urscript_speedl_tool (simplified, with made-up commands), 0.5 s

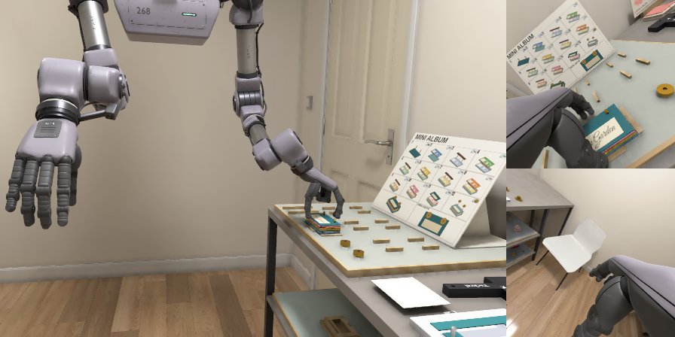R -287 162 602, 0 100 0, 23 0 -97, 96, tips 15 -12 123, 26 105 124, 5 106 125, -16 106 122, -40 102 103. L 206 293 1104, 1 100 0, -98 1 -21, 68, tips 15 -5 124, 24 -88 126, 5 -88 126, -11 -40 66, -27 -38 59. Base. Camera 1154, 0 15 99, 100 -3 0

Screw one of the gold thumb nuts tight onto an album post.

right: speedl(in_tool([0.000, 0.000, 0.000, 0.00, 0.00, 0.00]), a=5)
right: rq_move(0)
right: set_thumb([0.000, 0.000, 0.000])
right: set_index([0.000, 0.000, 0.000])
right: set_middle([0.000, 0.000, 0.000])
right: set_ring([0.000, 0.000, 0.000])
right: set_little([0.000, 0.000, 0.000])
left: speedl(in_tool([0.001, 0.000, -0.017, 0.00, 0.00, 0.00]), a=5)
left: rq_move(73)
left: set_thumb([0.000, 0.000, 0.000])
left: set_index([0.000, 0.000, 0.000])
left: set_middle([0.000, 0.000, 0.000])
left: set_ring([0.000, 0.000, 0.000])
left: set_little([0.001, 0.001, 0.003])
set_base([0.000, 0.000, 0.000])
